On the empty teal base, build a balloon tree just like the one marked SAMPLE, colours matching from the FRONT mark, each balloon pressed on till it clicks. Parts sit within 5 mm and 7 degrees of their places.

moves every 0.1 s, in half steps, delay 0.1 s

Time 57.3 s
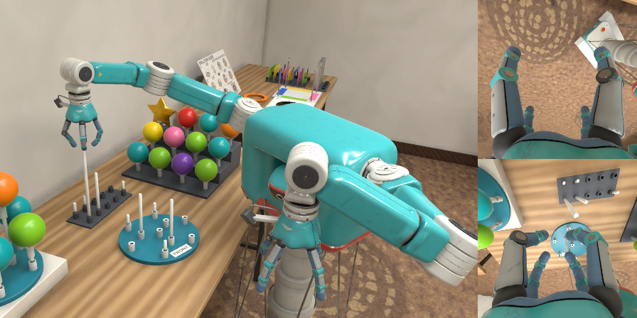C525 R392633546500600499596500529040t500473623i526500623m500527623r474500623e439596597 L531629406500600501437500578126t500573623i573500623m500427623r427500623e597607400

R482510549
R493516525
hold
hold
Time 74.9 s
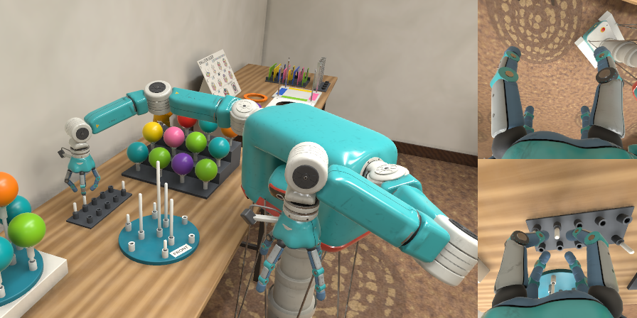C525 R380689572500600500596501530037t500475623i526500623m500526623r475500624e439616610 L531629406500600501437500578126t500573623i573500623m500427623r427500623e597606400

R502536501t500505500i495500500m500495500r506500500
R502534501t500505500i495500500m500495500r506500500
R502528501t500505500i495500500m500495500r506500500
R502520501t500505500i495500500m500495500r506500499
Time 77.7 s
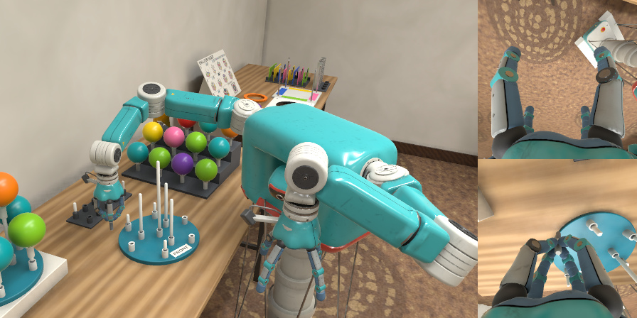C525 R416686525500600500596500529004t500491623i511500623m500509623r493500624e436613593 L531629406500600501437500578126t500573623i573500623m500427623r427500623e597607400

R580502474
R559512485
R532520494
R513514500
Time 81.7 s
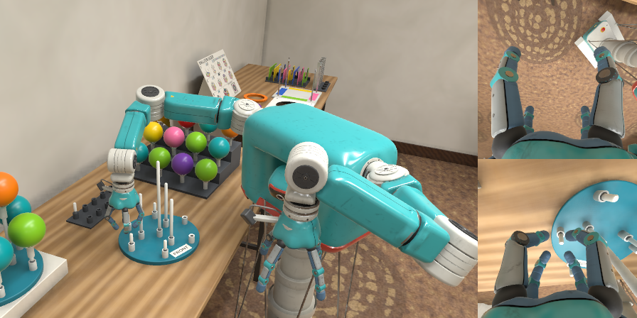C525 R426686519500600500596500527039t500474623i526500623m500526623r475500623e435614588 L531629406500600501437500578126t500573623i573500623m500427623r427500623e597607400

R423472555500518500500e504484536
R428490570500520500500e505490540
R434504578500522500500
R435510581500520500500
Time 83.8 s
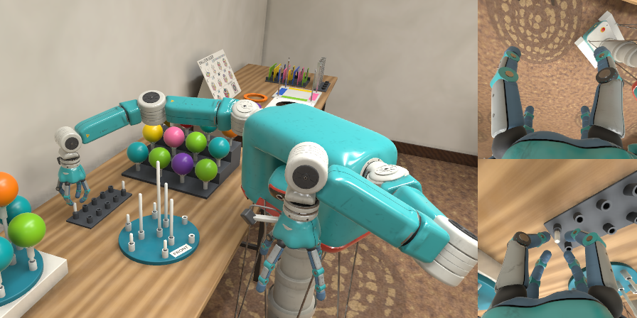C525 R375693560500600500600500491033t500477623i523500623m500523623r478500624e436621597 L531629406500600501437500578126t500573623i573500623m500427623r427500623e597607400

R502528501t500505500i495500500m500495500r506500500
R502520501t500505500i494500500m500495500r506500500
R502510501t500505500i494500500m500494500r506500500
Rt500505500i494500500m500494500r506500500
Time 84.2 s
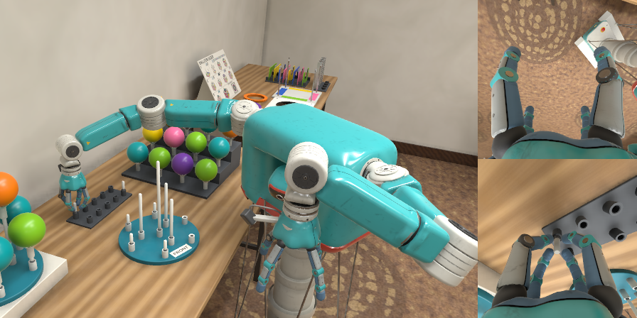C525 R376700560500600500600500491022t500483623i517500623m500518623r484500624e436625596 L531629406500600501437500578126t500573623i573500623m500427623r427500623e597607400

Rt500505500i494500500m500494500r506500500
Rt500505500i494500500m500494500r506500500
Rt500505500i494500500m500494500r507500500
Rt500505500i494500499m500494499r507500499
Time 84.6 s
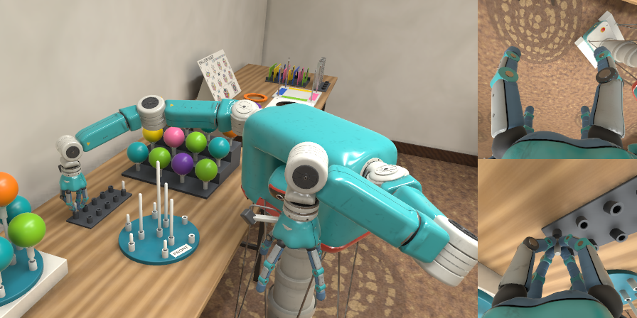C525 R376700560500600500600500491009t500489624i511500624m500511624r490500624e436625595 L531629406500600501437500578126t500573623i573500623m500427623r427500623e597607400

Rt500500499i499500499m500494500r502500499
Rt500504498i492500496m500494497r508500496
R500490500t500508495i486500492m500488493r514500492
R500478500t500513493i481500489m500483489r519500488
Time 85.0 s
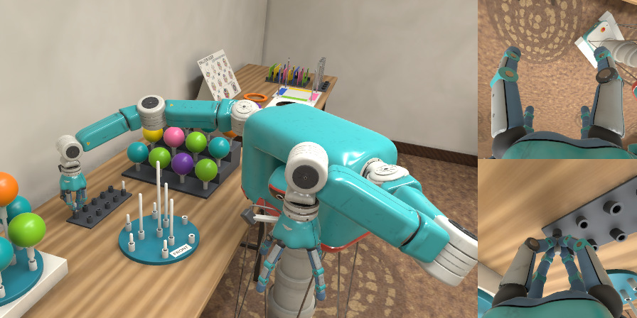C525 R376699560500600500600500491006t500489624i511500624m500509624r491500625e436625596 L531629406500600501437500578126t500573623i573500623m500427623r427500623e597607400

R501462503i481500489r519500488
R501450503
R504432501m500484490
R507412498501500498500
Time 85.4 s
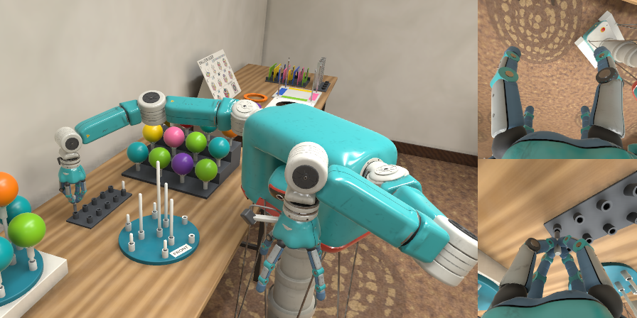C525 R376691560500600500600500491005t500491623i510500624m500509623r492500624e436622597 L531629406500600501437500578126t500573623i573500623m500427623r427500623e597607400

R513396500e508444518
R524392498500502500500e508440524
R536396496e514444533
R549406494500504500500
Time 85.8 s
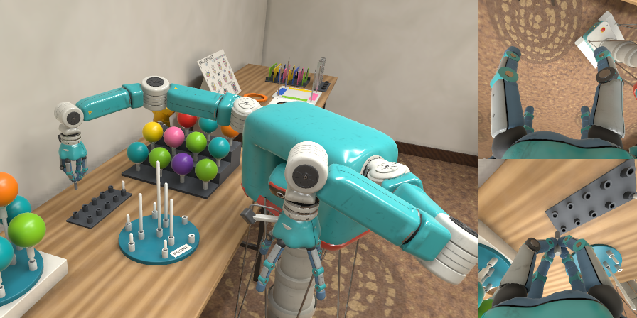C525 R380669559500600500600500490005t500491623i510500624m500509623r492500624e437610601 L531629406500600501437500578126t500573623i573500623m500427623r427500623e597606400

R562412493
R577422492501504498500
R588436491501504498500
R596448488
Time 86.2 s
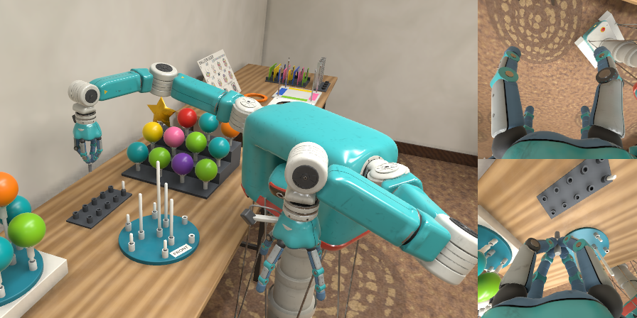C525 R394651557500600500599500487005t500491623i510500624m500509623r492500624e441600611 L531629406500600501437500578126t500573623i573500623m500427623r427500623e597606400

R600460489501504498500
R603470491
R607474492500504500500
R608476495
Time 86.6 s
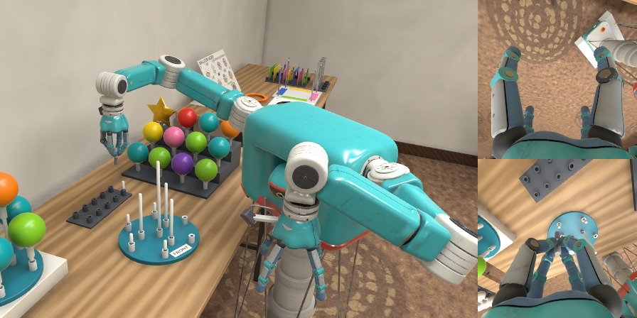C525 R416644555500600500599500485005t500491623i510500624m500509623r492500624e446595619 L531629406500600501437500578126t500573623i573500623m500427623r427500623e597606400

R606476496499504497500i482499489r518499489
R605476498i482499489m501484490r518499489
R606480494501504498500i482499489m501484490r518499489
R607490488i482499489m501484490r518499489e504482495
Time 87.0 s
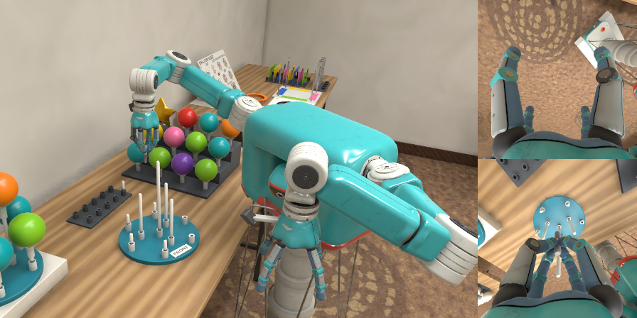C525 R439639553500600500598500482005t500491623i510500624m500509623r492500624e450592624 L531629406500600501437500578126t500573623i573500623m500427623r427500623e597606400

R602504475501504498500i482499489m501484490r518499489
R595522462i482498489m501484490r518498489
R582542455i482498489m501484490r518498489
R569558450498502499500i482498489m501484490r518498489
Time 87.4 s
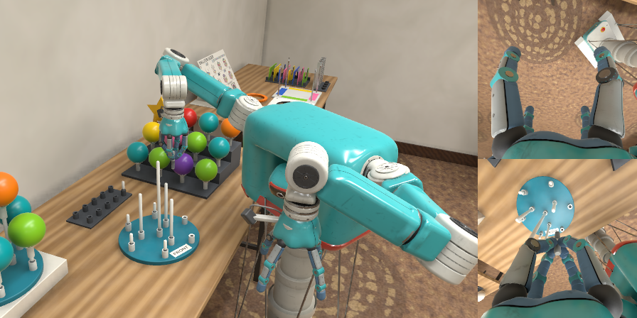C525 R461642547500600500598500480005t500491623i510500624m500508623r492500624e449589619 L531629406500600501437500578126t500573623i573500623m500427623r427500623e597606400

R557572453i482498489m501484490r518498489
R546584461i482498489m501484490r518498489e468528423
R534592470i482498489m501484490r518498489e474534431
R525598477i482498489m501484490r518498489
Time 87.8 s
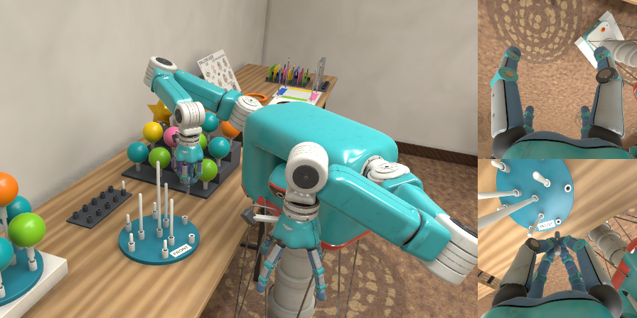C525 R472660537500600500598500479005t500491623i510500624m500508623r492500624e441593602 L531629406500600501437500578126t500573623i573500623m500427623r427500623e597606400

R519598483i482498489m501484490r518498489
R512596490i482498489m501484490r518498489
R506584494i482498489m501484490r518498489
R503564499i482498489m501484490r518498489
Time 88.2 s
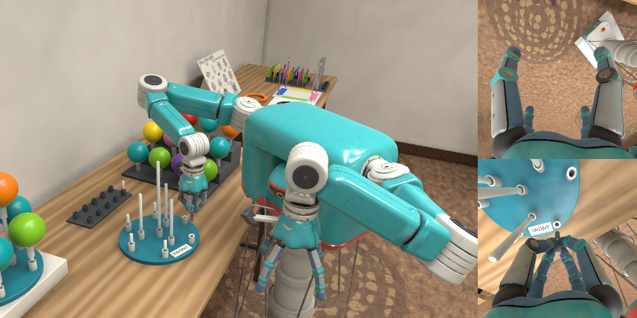C525 R476684533500600500598500479005t500491623i510500624m500508623r492500624e436609589 L531629406500600501437500578126t500573623i573500623m500427623r427500623e597606400

R502538501i482498489m501484490r518498489
R502514501i482498489m501484490r518498489
Ri482498489m501484490r518498489
R501498503i482498489m501484490r518498489
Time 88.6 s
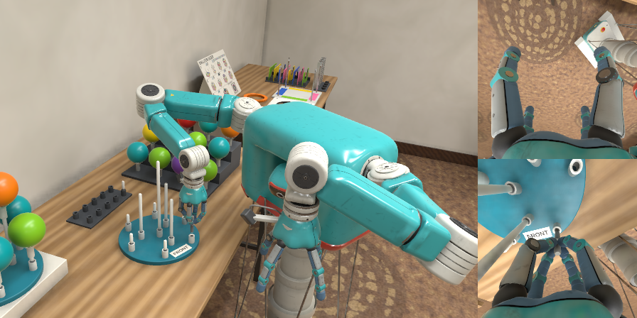C525 R476689533500600500598500479005t500491623i510500624m500508623r492500624e435613589 L531629406500600501437500578126t500573623i573500623m500427623r427500623e597606400

Ri482498489m501484490r518497489
R500500500i482497489m501484490r518497489
R501508498i482497489m501484490r518497489
R501512498i482497489m501485490r518497489
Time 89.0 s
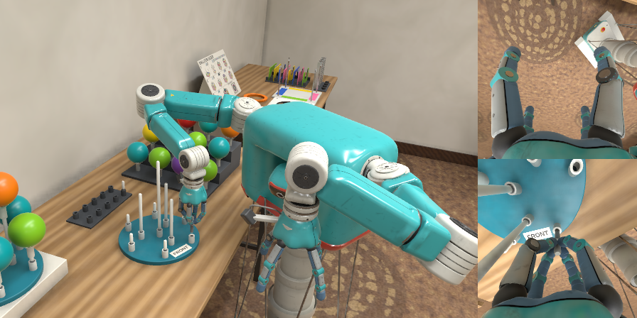C525 R476690533500600500598500479005t500491623i510500624m500508623r492500624e435613589 L531629406500600501437500578126t500573623i573500623m500427623r427500623e597606400

R501512498i482497489m501485490r518497489
R502512501t500512493i482497489m501485490r517497489
R502514501i482497489m501485490r517497489e501506492
R500516500i482497489m501485491r517497489
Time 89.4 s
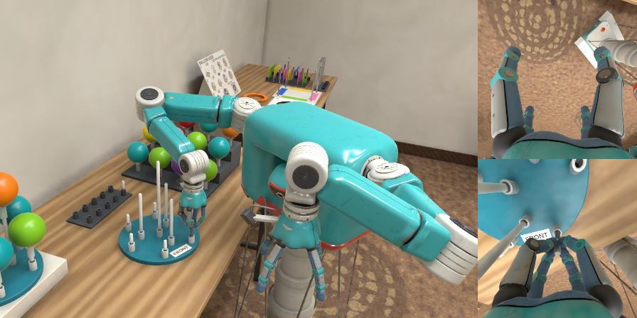C525 R476694533500600500598500479005t500491623i510500624m500509623r492500624e435616587 L531629406500600501437500578126t500573623i573500623m500427623r427500623e597606400

R500518500i482497489m501485491r517497490
R502518501i482497489m501485491r517497490
R502516501i482497489m501485491r517497490
R502512501i482497489m501485491r517497489
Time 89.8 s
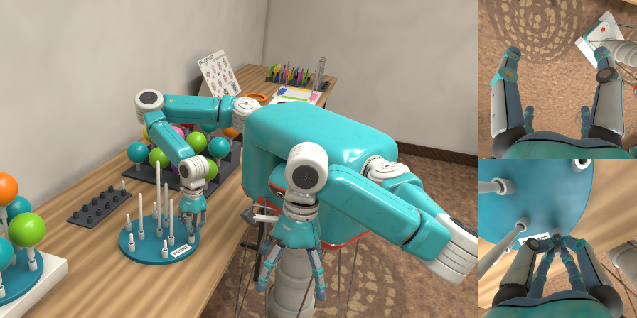C525 R476698533500600500598500479005t500491623i510500624m500509623r492500624e435618587 L531629406500600501437500578126t500573623i573500623m500427623r427500623e597606400

Ri482497489m501485491r517497489
Ri482497489m501485491r517497489
Ri482497489m501485491r517497490
Ri482497489m501485491r517497490
Rt500506497i490498495m501492496r509498495
R500496500t500501500i499500500m500499500r501500500
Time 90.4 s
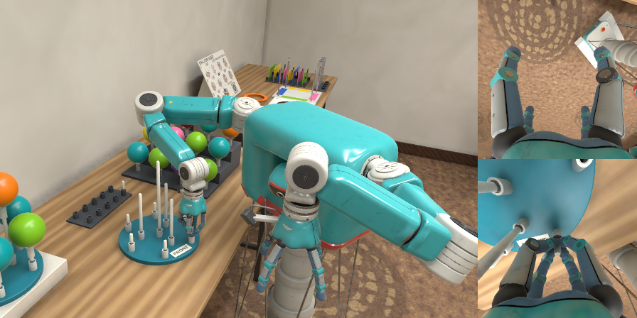C525 R476699533500600500598500479005t500491623i510500624m500509623r492500624e435619586 L531629406500600501437500578126t500573623i573500623m500427623r427500623e597606400

Rt500498500i501500500m500501500r499500500
R500494500t500497500i503500500m500503500r497500500
R502486501t500496499i503500499m500504499r496500499
R502474501t500492499i508500499m500508499r490500499
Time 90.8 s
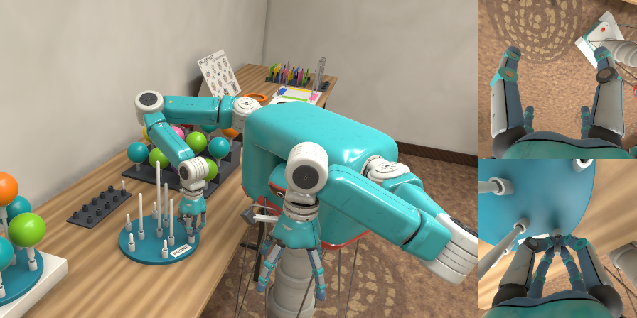C525 R476698533500600500598500479010t500488623i512500624m500511623r489500624e435619587 L531629406500600501437500578126t500573623i573500623m500427623r427500623e597606400

R503458503t500485500i515500499m500515500r484500499
R505440508t500488500r486500500
R510424514e504444518
R512408519i504500500
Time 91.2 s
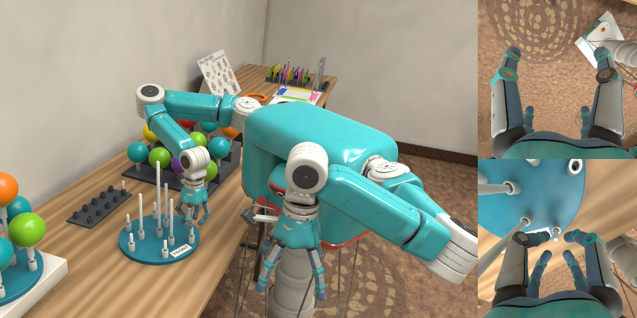C525 R477688534500600500598500479036t500475623i524500623m500524623r476500623e435613588 L531629406500600501437500578126t500573623i573500623m500427623r427500623e597606400

R511418517e506474530
R507448511e494556528
R497468508e494600523
R494474506e499586515
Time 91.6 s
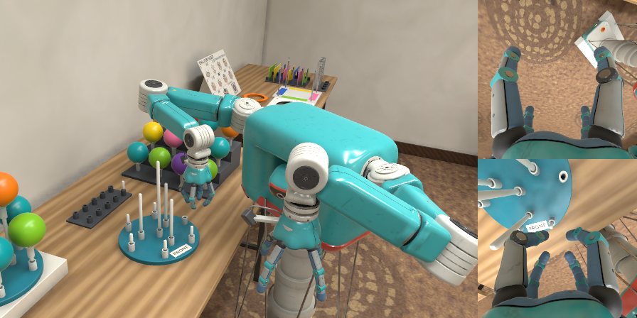C525 R478673537500600499598500479039t500474623i527500623m500526623r473500623e436611594 L531629406500600501437500578126t500573623i573500623m500427623r427500623e597606400

R497476508e502566505
R500476506e502546501
R500476506e500530500
R498474506e501514498
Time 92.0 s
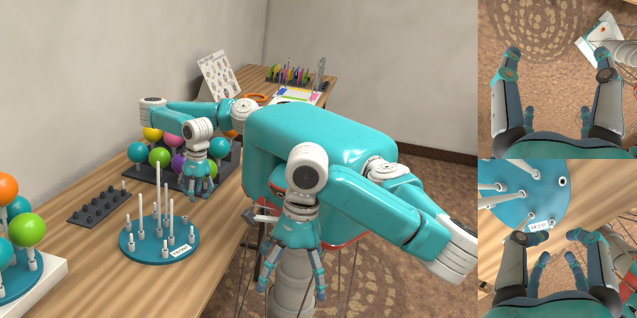C525 R477668538500600500598500479039t500474623i527500623m500526623r473500623e436625596 L531629406500600501437500578126t500573623i573500623m500427623r427500623e597606400

R497474508e501500503
R488450510e499456521
R473420516e504422536
R459408519
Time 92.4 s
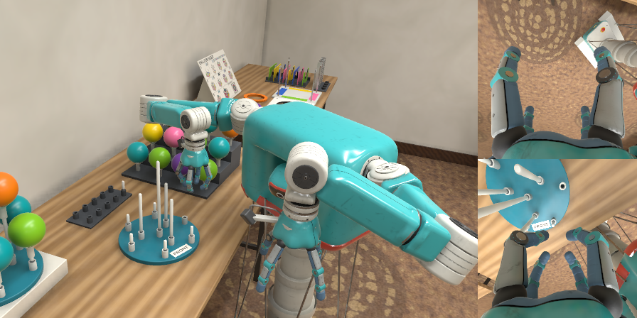C525 R475659540500600500598500479039t500474623i527500623m500526623r473500623e436623598 L531629406500600501437500578126t500573623i573500623m500427623r427500623e597606400

R450410520e515440548
R442418526e522440557
R437428533e528448559
R446456544
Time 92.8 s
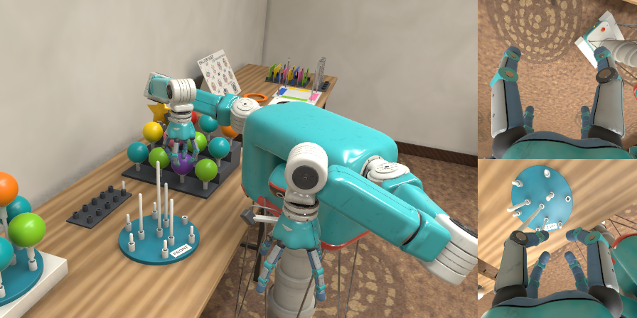C525 R463640545500600500598500479039t500474623i527500623m500526623r473500623e439608609 L531629406500600501437500578126t500573623i573500623m500427623r427500623e597606400

R457488555
R459526560
R456556558
R444566544
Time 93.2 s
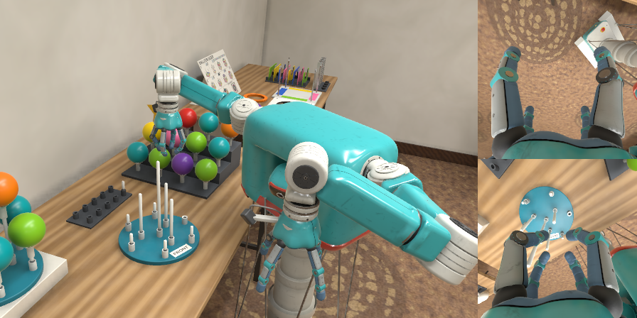C525 R451643558500600500598500479039t500474623i527500623m500526623r473500623e450603630 L531629406500600501437500578126t500573623i573500623m500427623r427500623e597606400

R431566526
R420562509
R413554498
R410548495
